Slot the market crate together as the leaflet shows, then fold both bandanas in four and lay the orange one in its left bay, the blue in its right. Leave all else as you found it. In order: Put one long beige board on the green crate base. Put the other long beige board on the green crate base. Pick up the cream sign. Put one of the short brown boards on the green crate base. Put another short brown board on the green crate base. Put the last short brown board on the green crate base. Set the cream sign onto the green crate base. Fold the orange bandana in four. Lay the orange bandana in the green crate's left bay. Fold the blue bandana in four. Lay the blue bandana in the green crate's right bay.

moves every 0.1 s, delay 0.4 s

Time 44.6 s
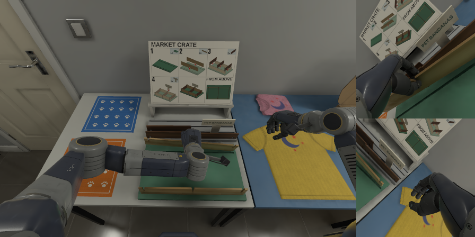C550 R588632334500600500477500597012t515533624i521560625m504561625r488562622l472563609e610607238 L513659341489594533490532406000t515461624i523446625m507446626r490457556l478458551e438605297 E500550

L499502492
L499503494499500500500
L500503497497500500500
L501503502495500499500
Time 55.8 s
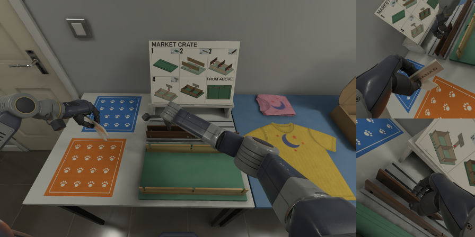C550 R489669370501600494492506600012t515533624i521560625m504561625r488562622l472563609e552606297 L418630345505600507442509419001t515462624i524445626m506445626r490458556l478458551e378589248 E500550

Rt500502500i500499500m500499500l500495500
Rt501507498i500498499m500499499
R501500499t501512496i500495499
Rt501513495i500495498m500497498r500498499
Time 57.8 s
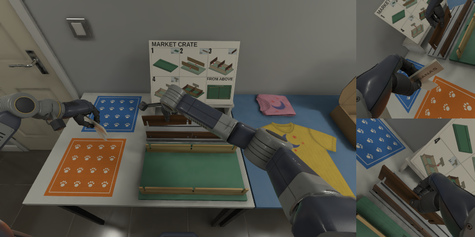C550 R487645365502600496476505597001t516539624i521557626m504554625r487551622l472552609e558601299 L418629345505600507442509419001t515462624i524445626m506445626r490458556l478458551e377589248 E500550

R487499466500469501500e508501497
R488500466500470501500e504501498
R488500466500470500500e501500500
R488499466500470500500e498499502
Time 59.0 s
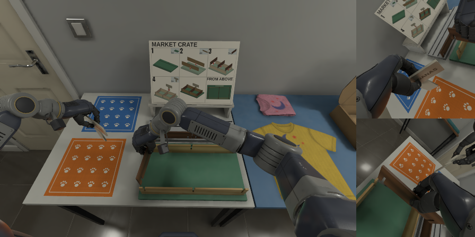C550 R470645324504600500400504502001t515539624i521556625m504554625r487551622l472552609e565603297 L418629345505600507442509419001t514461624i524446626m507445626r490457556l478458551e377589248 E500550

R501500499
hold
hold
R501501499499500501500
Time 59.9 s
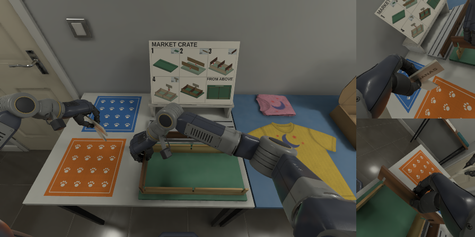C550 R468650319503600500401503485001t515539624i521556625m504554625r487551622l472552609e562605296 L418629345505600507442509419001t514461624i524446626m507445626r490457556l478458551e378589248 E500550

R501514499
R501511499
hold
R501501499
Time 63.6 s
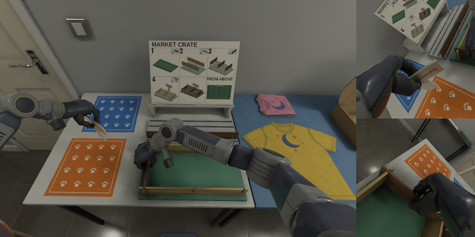C550 R468668319501600499401501484013t515533625i521561626m504561625r487562622l472563609e560612291 L418629345505600507442509419001t514462624i524446626m506445626r490457556l478458551e378589248 E500550

R510485518501525501500
R513492522501531501500
R514495524501533501500
R514496524501534501500
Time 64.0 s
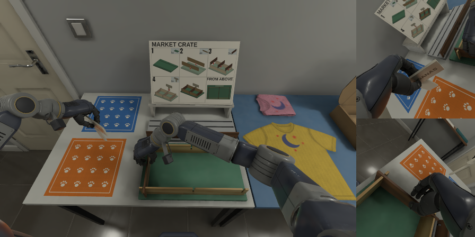C550 R469660321501600499400501492013t515533625i521561626m504561625r487562622l472563609e562610292 L418630345505600507442509419001t515462624i524446626m506445626r490457556l478458551e378589248 E500550

R513496525502534501500
R513496525502534501500e497506495
R513496525501534501500
R514496524501534501500
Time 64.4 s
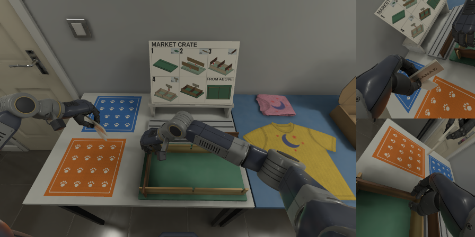C550 R473657330500600500405500531013t515533625i521561626m504561625r487562622l472563609e568612289 L418629345505600507442509419001t515462624i524446626m506445626r490457556l478458551e377589248 E500550

R514496524502535500500
R513498524502534500500
R513500524501531501500e483496507
R513505523501525501500
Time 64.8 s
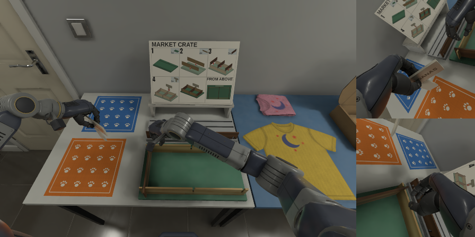C550 R479655343498600502437497578013t515533625i521561626m504561625r487562622l472563609e567615287 L418630345505600507442509419001t515462624i524446626m506445626r490457556l478458551e377589248 E500550

R513513522501516500500
R510517517501508500500
R507514511500503500500
R505508505
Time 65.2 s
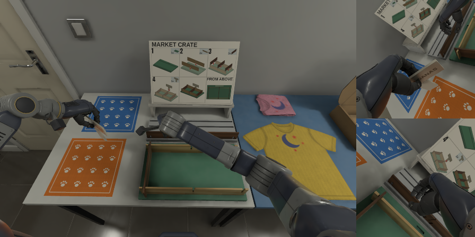C550 R485655354499600504481495598013t515533625i521561626m504561625r487562622l472563609e561616287 L418630345505600507442509419001t515462624i524446626m506445626r490457556l478458551e378589248 E500550

R503503502
hold
hold
hold
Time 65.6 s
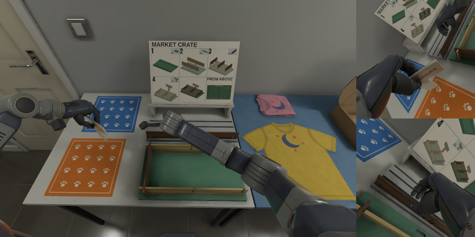C550 R489661361500600504492495600013t515533625i521561626m504561625r487562622l472563609e558615288 L418630345505600507442509419001t515462624i524446626m506445626r490457556l478458551e377589248 E500550

R500503499
R500508499
R500512499
R500514499
R501515499
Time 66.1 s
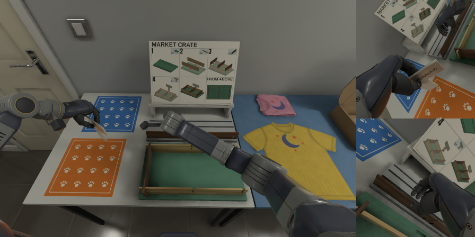C550 R489662361500600505492495600013t515533625i521561626m504561625r487562622l472563609e558615288 L418630345505600507442509419001t515462624i524446626m506445626r490457556l478458551e378589248 E500550

R501513498t500505500i500495500m500496500r501494499l500495500
R501508498t500506500i500494500m500495500
R501503499t500506500i500494500m500495500r500494500l500495500
Rt500506500i500494500m500495500r500495500l500494500
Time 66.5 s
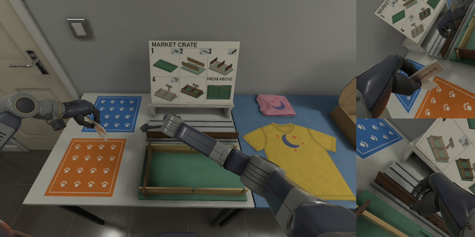C550 R489667362500600505492495600013t515533625i521561626m504561625r487562622l472563609e557616287 L418630345505600507442509419001t515462624i524446626m506445626r490457556l478458551e378589248 E500550

Rt500501499i500499499m500495500r500495500
Rt500504499i500496499m500499500r500494500l501494500
Rt500509497i499494498m500500499r500495500l501495500
Rt501514496i499493498m500500499r500499499
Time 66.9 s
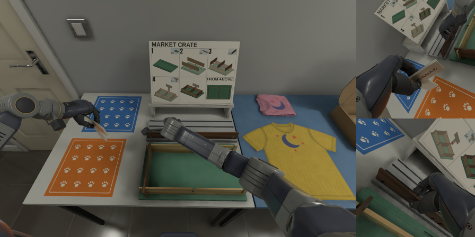C550 R489671361500600505492495600005t515537625i521556626m504557625r488556621l472559609e556617286 L418630345505600507442509419001t515462624i524446626m506445626r490457556l478458551e378589248 E500550

Rt501516495i499492497m500498498r501497499
hold
Rr501497499
R501499499r500497498
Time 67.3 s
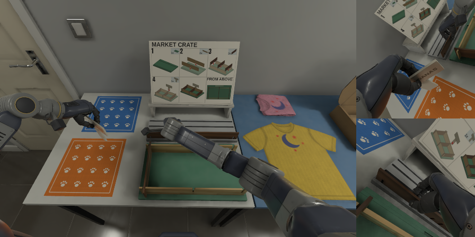C550 R489671361500600505492495600003t515537625i521555626m504554626r487551622l472552610e556617286 L418630345505600507442509419001t515462624i524446626m506445626r490457556l478458551e378589248 E500550

R501496499
R501491499
R501481499
R501470499e504492508
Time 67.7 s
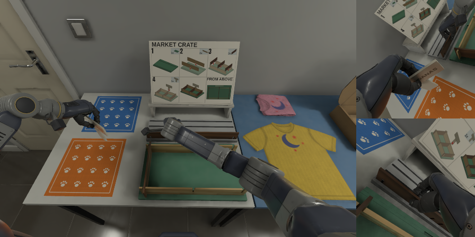C550 R489671361500600505492495600001t515538625i521555626m504554624r488552622l473550610e556617286 L418630345505600507442509419001t515462624i524446626m506445626r490457556l478458551e378589248 E500550

R501459499e505489511
R502454497500498500500e506489511
R505460491500492500500e512493505
R509471485500485500500
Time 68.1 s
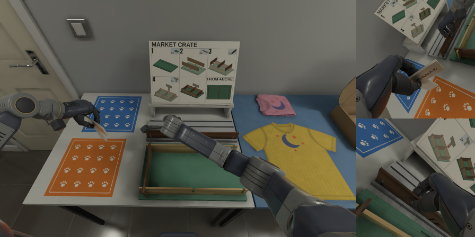C550 R489665361499600505492495600001t516538625i521555626m504554624r487551622l473550609e557617287 L418630345505600507442509419001t515462624i524446626m506445626r490457556l478458551e378589248 E500550

R514485478500478500500
R517495473499472500500
R518499472499470500500
R518500472500469500500e532502482
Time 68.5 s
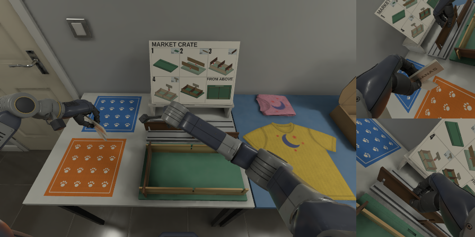C550 R490648359499600505484495598001t516538625i521556626m504554624r487551622l473550609e561613290 L418630345505600507442509419001t515462624i524446626m506445626r490457556l478458551e378589248 E500550

R517500471500469500500
R517500471499470500500
R518500471499469500500
R518500472499469500500t500514495i499490496m501499500
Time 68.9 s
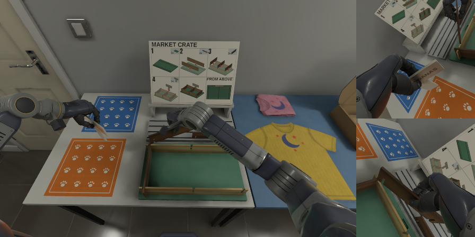C550 R496645348497600504446495584001t516538625i521556626m504554624r487551622l473550609e573616283 L418630345505600507442509419001t515462624i524446626m506445626r490457556l478458551e377589248 E500550

R518500471499469499500
R518500471499469499500
R518500472499470500500
R517501473499471500500e511492500
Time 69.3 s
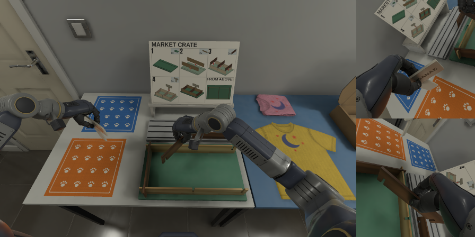C550 R503646337496600503417495555001t516538625i521556626m504554624r487551622l473550609e585616275 L418630345505600507442509419001t515462624i524446626m506445626r490457556l478458551e377589248 E500550

R514505477498476500500
R511508484498483500500
R506508491499491499500
R502507496500496499500
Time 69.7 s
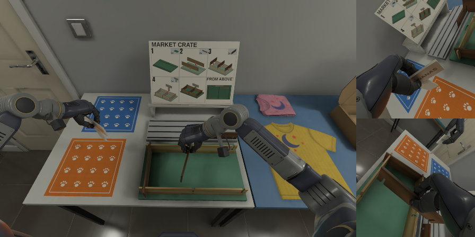C550 R510645325496600502401496513001t515539625i521556626m504554625r487551622l473550609e591614272 L418630345505600507442509419001t515462624i524446626m506445626r490457556l478458551e377589248 E500550

R501504498
R501501499
hold
hold
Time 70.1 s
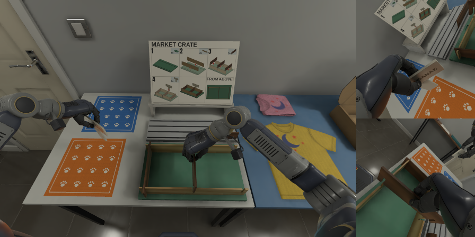C550 R514648318496600499401496486001t515539625i521556626m504554625r487551622l473550609e594613271 L418629345505600507442509419001t515462624i524446626m506445626r490457556l478458551e377589248 E500550

R500501500499501499500
R499503501499501498500
R499506501500501498500
R500508501500501498500
R500512500
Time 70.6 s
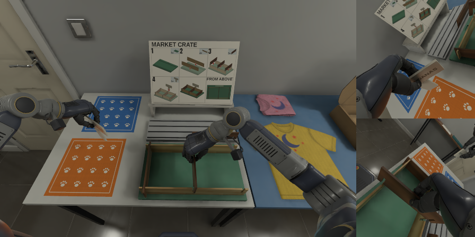C550 R514649318496600499401496485001t515539625i521556626m504554625r487551622l473550609e593613271 L418629345505600507442509419001t515462624i524446626m506445626r490457556l478458551e377589248 E500550

R500514499
R501514498
R501512498
R501506499
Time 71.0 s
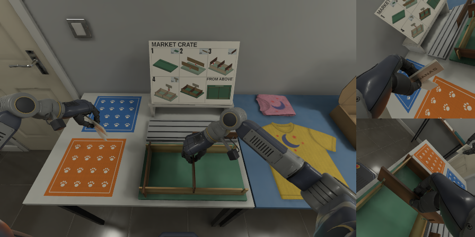C550 R514652319500600498401499487001t515539625i521556626m504554625r487551622l473550609e593613272 L418630345505600507442509419001t515462624i524446626m506445626r490457556l478458551e377589248 E500550

hold
Rt499513496i500491497r501497498
hold
hold
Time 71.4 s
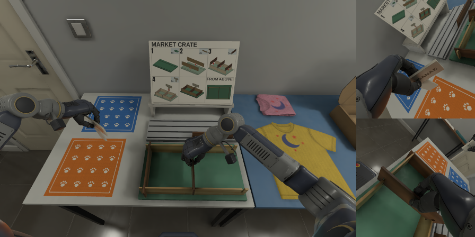C550 R514658318500600498401499487001t515539625i521556626m504554625r487551622l473550609e591615270 L418629345505600507442509419001t515462624i524446626m506445626r490457556l478458551e377589248 E500550

R500500499500499500500
R500502499
R501504499t499513495r500498499
R501506498
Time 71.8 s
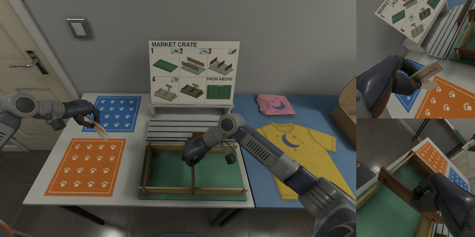C550 R514658318500600498401499487001t515539625i521556626m504554625r488551621l473550609e591615270 L418630345505600507442509419001t515462624i524446626m506445626r490457556l478458551e377589248 E500550

R501509498
R500512499
R500514499e498500501
R501515499e499500501
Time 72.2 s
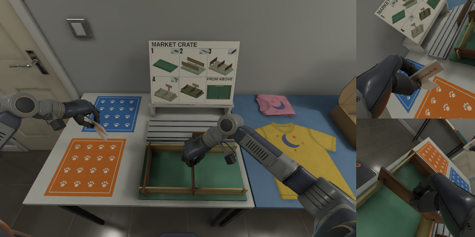C550 R514660318500600498401499486001t515539625i521556626m504554625r487551621l473550609e591615270 L418630345505600507442509419001t515462624i524446626m506445626r490457556l478458551e377589248 E500550

R501510499e498502500
R500506499
hold
hold
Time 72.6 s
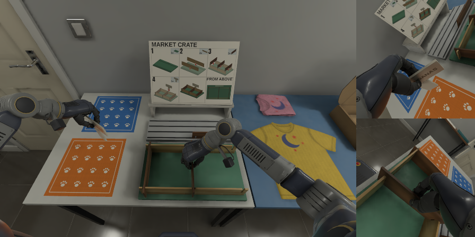C550 R514666318500600498401500486001t515538625i521556626m504554625r487551621l473550609e590616269 L418630345505600507442509419001t515462624i524446626m506445626r490457556l478458551e377589248 E500550

hold
Rt500510497i500493498r501499499
Rt500503499i500498499m500499500r500499500
Rt500499500i500501500m500501500r500501500l500501500
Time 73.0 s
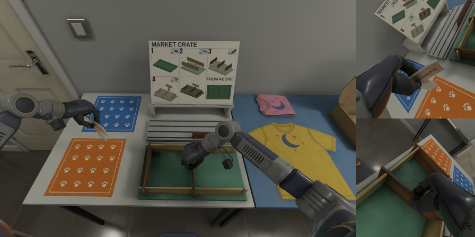C550 R514668319500600498401499486001t515538625i521556626m504554625r487551621l473550609e590617269 L418629345505600507442509419001t515462624i524446626m506445626r490457556l478458551e377589248 E500550

Rt500498500i500502500m500502500r500502500l500503500
Rt500497500i500503500m500504500r500504500l500504500
Rt500496500i500504500m500505500r500505500l500505500
Rt500496499i499504499r500508500l500511500
Rl500509500
Ri500501499m500501500r500504501
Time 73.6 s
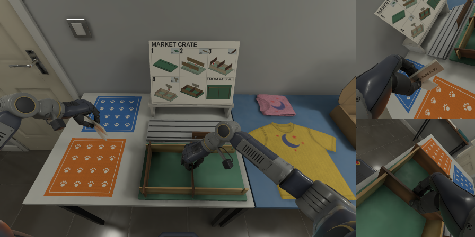C550 R514668318500600498401499486005t516536625i522558626m504556625r487552621l473552609e590617269 L418629345505600507442509419001t515462624i524446626m506445626r490457556l478458551e377589248 E500550

Rt499500500l500502500
hold
hold
R501498499
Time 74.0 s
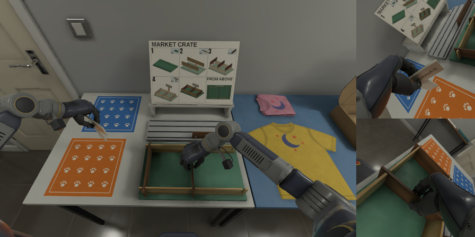C550 R514668318500600498401499486013t516533624i521561626m504560625r487560621l473561609e590617269 L418629345505600507442509419001t515462624i524446626m506445626r490457556l478458551e377589248 E500550

R501493499
R502487499
R504480503500504500500i500499500
R507476507500511500500
R512481514501520500500
R516489521501527500500
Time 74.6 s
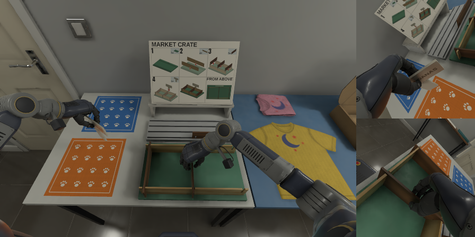C550 R514667318500600498401499486013t515532624i521561625m504560625r487561622l473563609e590617269 L418629345505600507442509419001t515462624i524446626m506445626r490457556l478458551e377589248 E500550

R519494524501531501500
R520496525501533501500e502506484
R520496525501534501500e500506486
R520496525502534500500e496507489
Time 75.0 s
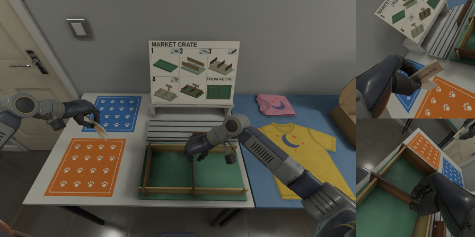C550 R517658322500600499400500502013t515532624i521560625m504560625r487561622l473563609e592616267 L418629345505600507442509419001t515462624i524446626m506445626r490457556l478458551e377589248 E500550

R520496526502534500500e493508492
R519496526502534501500
R519496526502534501500
R519496525501533500500
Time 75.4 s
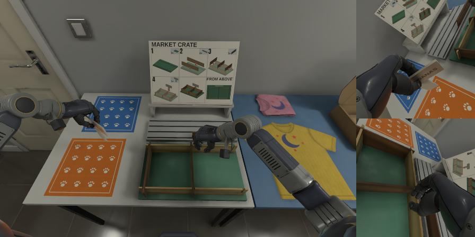C550 R526656335498600500416498555013t515532624i521560625m504560625r487561622l473563609e593619260 L418630345505600507442509419001t515462624i524446626m506445626r490457556l478458551e377589248 E500550

R520498525501532500500
R519502524501529500500
R517509522501520500500 Lt501487495m500506497
R515516519501512499500e498498509
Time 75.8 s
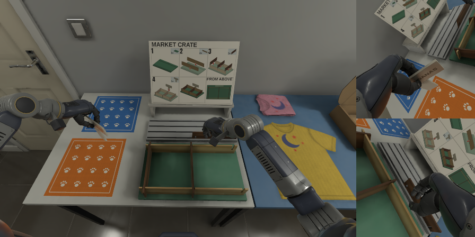C550 R534655347498600503454496589013t515532624i521560625m504560625r487561622l473563609e589623258 L418630345505600507442509419001t515462624i524446626m506445626r490457556l478458551e377589248 E500550

R511516513
R507512507
R504506503
R501501500
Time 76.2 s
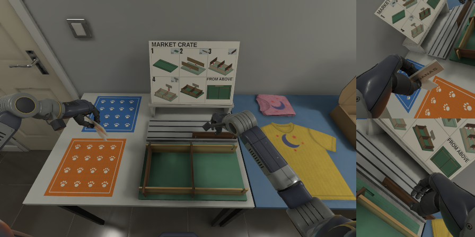C550 R542657357499600505489495599013t515532624i521560625m504560625r487561622l473563609e584624261 L418630345505600507442509419001t515462624i524446626m506445626r490457556l478458551e377589248 E500550

hold
hold
hold
hold
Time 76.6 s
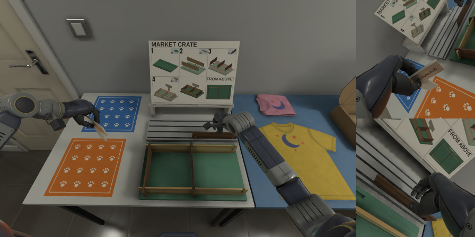C550 R545661360500600505491495600013t515532624i521560625m504560625r487561622l473563609e584623263 L418629345505600507442509419001t515461624i524446626m507445626r490457556l478458551e377589248 E500550

hold
R500500499
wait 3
R501504499
R501509499
R501513499
R501514499
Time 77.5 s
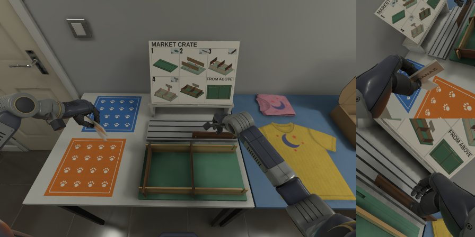C550 R545661360500600505491495599013t515532624i521560625m504560625r487561622l473563609e584623263 L418629345505600507442509419001t515461624i524446626m507445626r490457556l478458551e377589248 E500550

R500514499
R500513499t500504500i500497500m500496500r500495500l500495500
R501508499t500505500i500496500r500494500
R501503499i500496500m500496500r500494500l500494500
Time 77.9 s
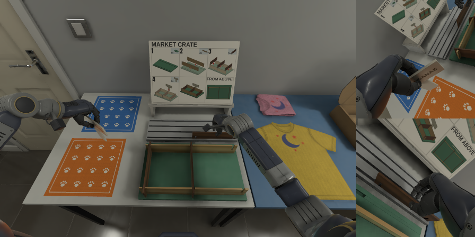C550 R545665360500600505491495599013t515532624i521560625m504560625r487561622l473563609e583624262 L418629345505600507442509419001t515461624i524446626m507445626r490457556l478458551e377589248 E500550

Rt500505500i500496500m500495500r500494500l500494500
Rt500505500i500495500
Rt500499500i500501500m500495500
Rt501504498i499498499m500500499r500498499l500498500
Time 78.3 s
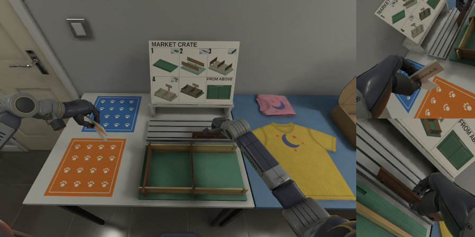C550 R545670360500600505491495599008t515535624i521558625m504558625r487557622l473559609e582625261 L418629345505600507442509419001t515461624i524446626m507445626r490457556l478458551e377589248 E500550

Rt501510496i499497498m500500499
Rt501515495i499494498m500500499
Rt501512496i500494498m500498499r501498499
Rr501497499 Lm499507497
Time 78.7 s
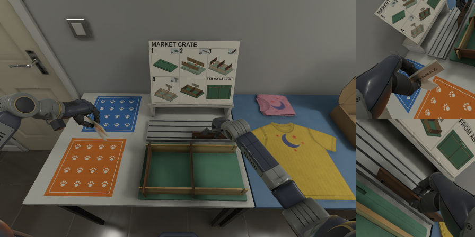C550 R545670361500600505491495599003t515536625i521556626m504554626r487552622l473554610e582625261 L418629345505600507442509419001t515461624i524446626m507445626r490457556l478458551e377589248 E500550

hold
R500496499
R500492499
R501481499
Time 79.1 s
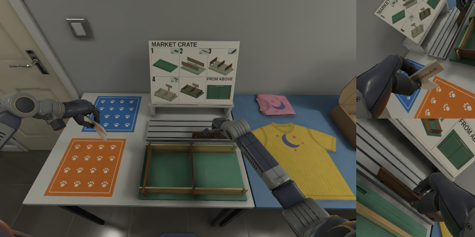C550 R545671360500600505491495599002t515539624i521556625m504555625r487552622l472552610e582625261 L418629345505600507442509419001t515461624i524446626m507445626r490457556l478458551e377589248 E500550

R501470499e508492508
R501459499e511489511
R502455497500498500500e512488512
R504461491500492500500
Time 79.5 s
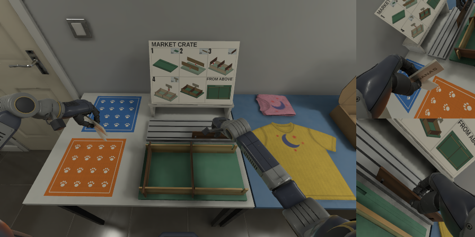C550 R544669360500600505491495599002t515538624i521556625m504555625r487552622l472552610e582625261 L418629345505600507442509419001t515462624i524446626m506445626r490457556l478458551e377589248 E500550

R506472485499485500500
R508485479499478500500
R510495474499472500500
R512499472500470501500
